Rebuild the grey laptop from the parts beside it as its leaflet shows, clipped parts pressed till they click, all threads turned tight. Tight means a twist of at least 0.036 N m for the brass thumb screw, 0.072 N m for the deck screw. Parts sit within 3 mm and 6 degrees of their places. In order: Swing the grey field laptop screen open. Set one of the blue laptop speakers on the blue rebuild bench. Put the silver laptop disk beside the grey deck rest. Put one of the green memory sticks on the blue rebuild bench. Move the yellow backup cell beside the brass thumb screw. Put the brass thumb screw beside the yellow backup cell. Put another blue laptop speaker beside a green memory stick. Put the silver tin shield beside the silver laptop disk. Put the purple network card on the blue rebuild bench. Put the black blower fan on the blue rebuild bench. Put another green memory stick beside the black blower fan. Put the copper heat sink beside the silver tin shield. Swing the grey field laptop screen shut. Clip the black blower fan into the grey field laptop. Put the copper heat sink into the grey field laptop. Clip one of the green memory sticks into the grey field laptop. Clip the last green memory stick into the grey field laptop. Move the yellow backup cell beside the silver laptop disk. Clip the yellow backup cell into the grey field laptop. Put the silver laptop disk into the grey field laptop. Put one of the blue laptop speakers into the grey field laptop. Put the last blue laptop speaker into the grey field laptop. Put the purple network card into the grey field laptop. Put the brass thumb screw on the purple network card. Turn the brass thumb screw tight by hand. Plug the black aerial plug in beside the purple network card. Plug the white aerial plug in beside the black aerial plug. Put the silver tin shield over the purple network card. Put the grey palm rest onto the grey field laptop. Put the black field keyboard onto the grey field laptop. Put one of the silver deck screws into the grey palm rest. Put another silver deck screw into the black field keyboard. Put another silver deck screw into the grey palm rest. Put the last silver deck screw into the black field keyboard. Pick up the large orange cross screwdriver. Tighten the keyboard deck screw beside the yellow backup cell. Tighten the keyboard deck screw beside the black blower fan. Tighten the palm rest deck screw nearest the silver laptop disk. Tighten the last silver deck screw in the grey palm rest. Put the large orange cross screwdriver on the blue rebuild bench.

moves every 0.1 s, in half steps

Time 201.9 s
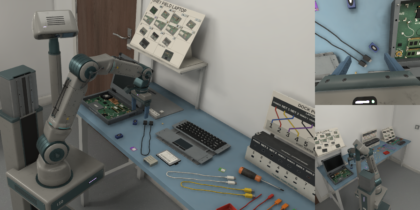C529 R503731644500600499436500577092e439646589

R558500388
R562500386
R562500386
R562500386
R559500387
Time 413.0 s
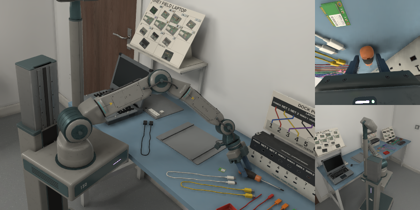C529 R624745556552579466555500584046e517654586

R500516500500498500500
hold
hold
hold
R500500500500500500474
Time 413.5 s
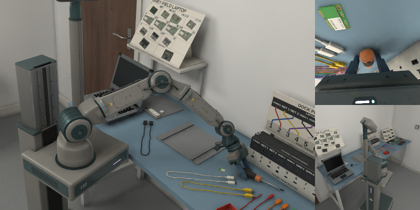C529 R624746556552579467554500584043e518656586

hold
R500500500
hold
R500496500
R500488500
R499472502
R495456502501500503500
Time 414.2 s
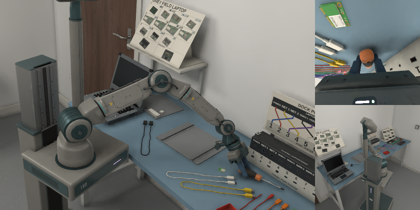C529 R624744556552579467554500584032e517654586

R481446510503500506500
R463442521508500514500
R442442534513500521500
R425444543518500526500
R412450549518500529500e458432488
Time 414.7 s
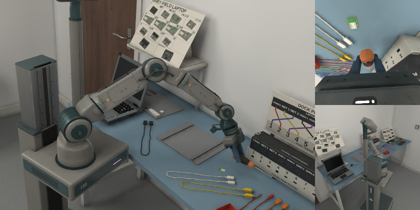C529 R612729562540588474554500584032e510638582

R406456553517500528500
R402462555515500527500
R401464554514500524500
R400464556515500522500
R399466558514500524500
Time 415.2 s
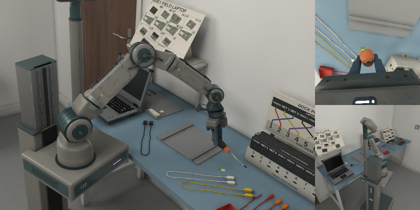C529 R587719577519597487554500584032e497622580

R399466558514500524500
R399468558514500524500
R397468557515500522500
R397470557515500522500
R397472557514500524500
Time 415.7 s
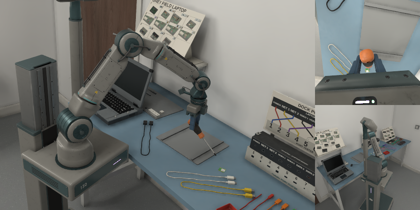C529 R560711592499600500554500584032e484611577

R397474557514500524500e458474493
R399474558514500524500e460476494
R396476558514500524500e462478490
R396480558516500525500e466480488
R396482558516500525500e469484490
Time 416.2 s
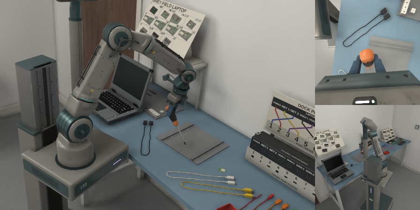C529 R533704607478597513554501584032e474604574

R395482560518500526500
R393484559518500529500
R394488557519500531500
R397490557519500531500
R405496554519500531500
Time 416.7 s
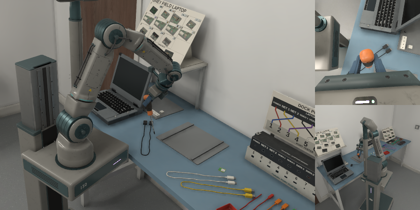C529 R506701623455585528554501584032e468601571

R415504549521502532500
R428512542521502532500
R439518535520500530500e524516523
R451516525516500525500
R467512518511500518500
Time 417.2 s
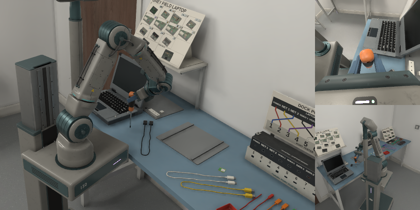C529 R487704633435564541554501584032e472604575

R483506509508502511500
hold
hold
R498500499
hold
R500502500500498500506
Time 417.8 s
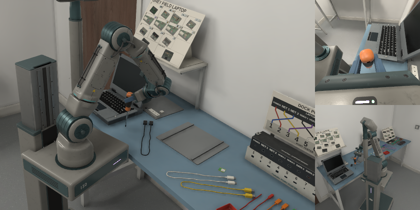C529 R485705634432559544555501584032e474605576

R500506500
R500510500
R500510500
R500510500
R500510500
